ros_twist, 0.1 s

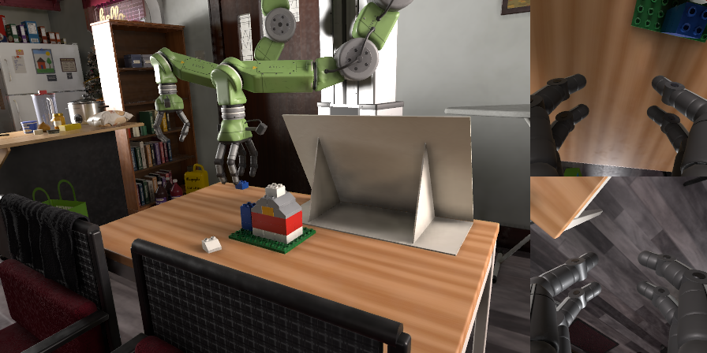R 382 -375 175, 1 1 -100, 95 -31 1, 40, tips 19 -28 147, 18 28 147, -18 28 147, -18 -28 147. L 333 39 113, 0 1 -100, 84 55 1, 67, tips 19 42 146, 18 -41 147, -18 -42 146, -18 41 147. Base. Camera 731 924 358, -46 -85 -25, -87 49 -6

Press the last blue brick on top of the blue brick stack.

right_twist: {linear: {x: -0.219, y: -0.161, z: -0.054}, angular: {x: -0.03, y: -0.02, z: -0.58}}
right_gripper: {position: 0.040}
right_thumb: {thumb_x: 0.000, thumb_y: 0.000, thumb_z: 0.000}
right_index: {index_x: 0.000, index_y: 0.000, index_z: 0.000}
right_middle: {middle_x: 0.000, middle_y: 0.000, middle_z: 0.000}
right_ring: {ring_x: 0.000, ring_y: 0.000, ring_z: 0.000}
left_twist: {linear: {x: -0.124, y: -0.247, z: -0.038}, angular: {x: -0.01, y: 0.00, z: -0.40}}
left_gripper: {position: 0.067}
left_thumb: {thumb_x: 0.000, thumb_y: 0.000, thumb_z: 0.000}
left_index: {index_x: 0.000, index_y: 0.000, index_z: 0.000}
left_middle: {middle_x: 0.000, middle_y: 0.000, middle_z: 0.000}
left_ring: {ring_x: 0.000, ring_y: 0.000, ring_z: 0.000}
cmd_vel: {linear: {x: 0.000, y: 0.000}, angular: {z: 0.00}}
